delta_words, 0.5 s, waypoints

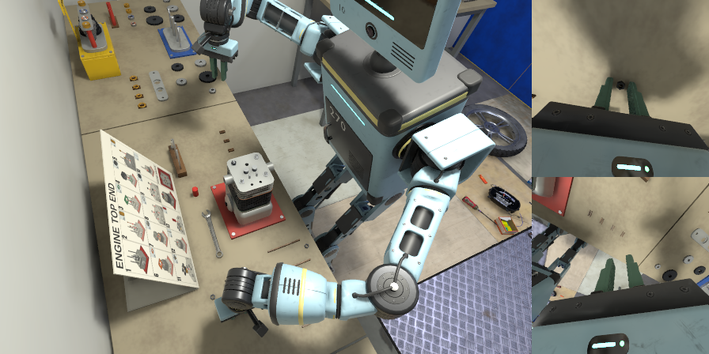R -97 638 863, 1 100 0, -93 1 37, 21. L 1 908 207, 0 100 0, -91 -1 -42, 27. Base. Camera 920, 7 81 59, 100 -8 0

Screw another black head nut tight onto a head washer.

R right 0 L up 2 tipaway 0 close 27
